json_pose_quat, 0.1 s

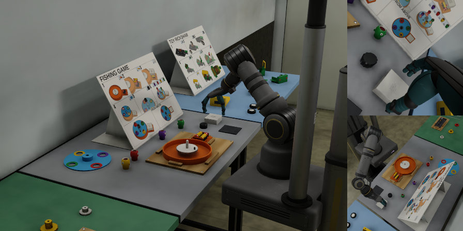R 478 -289 47, 0 0 -100, 99 16 0, 69, tips 12 -1 104, 20 80 105, 5 81 105. Base. Camera -455 1361 761, 53 -77 -36, -82 -57 0
{"arm": {"position": [0.478, -0.289, 0.047], "rotation": [0.002, -0.647, -0.762, 0.001], "gripper": 0.069, "thumb": [0.012, -0.001, 0.104], "index": [0.020, 0.080, 0.105], "middle": [0.005, 0.081, 0.105]}, "base": [0.000, 0.000, 0.000]}

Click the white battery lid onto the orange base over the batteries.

{"arm": {"position": [0.479, -0.288, 0.040], "thumb": [0.012, -0.001, 0.105]}}
